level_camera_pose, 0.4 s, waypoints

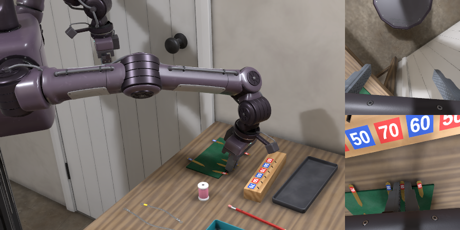R 112 793 1153, -28 94 21, -60 0 -80, 7. L -234 569 1344, 0 100 0, -23 0 97, 110. Camera 808, -3 47 88, 100 7 0
R528698538472594521440500420007 L442642586500600500477500597110

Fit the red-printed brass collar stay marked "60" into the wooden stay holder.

R533685537503599512455513412000
